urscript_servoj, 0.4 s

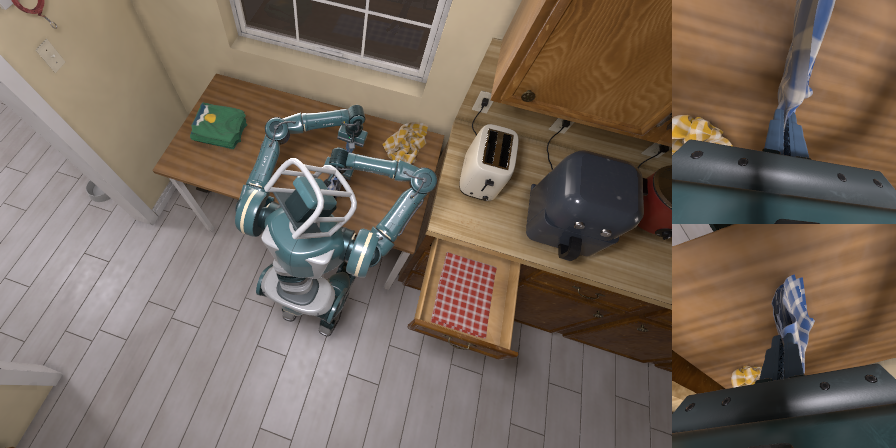R joints 117 21 -88 118 -78 86 -82, 349 -5 1023, 26 7 -96, -2 100 7, 4. L joints 111 6 -98 68 -67 97 -117, 491 0 1013, -6 5 -100, -3 100 5, 4. Torso joints 314. Base. Camera -411 -260 2278, 40 14 -91, 36 -93 2
servoj([2.0396, 0.3637, -1.5401, 2.0606, -1.3652, 1.4981, -1.4387]) # right
rq_move(246) # right
servoj([1.9365, 0.1055, -1.7035, 1.1841, -1.1763, 1.6982, -2.0433]) # left
rq_move(246) # left
set_torso([0.314])
set_base([0.000, 0.000, 0.0000])

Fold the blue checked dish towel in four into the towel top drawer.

servoj([2.0966, 0.2235, -1.4935, 1.8721, -1.2940, 1.5735, -1.4798]) # right
rq_move(243) # right
servoj([1.9895, 0.2032, -1.6699, 1.2022, -1.1562, 1.7593, -2.1009]) # left
rq_move(250) # left
set_base([0.000, 0.000, -0.0005])
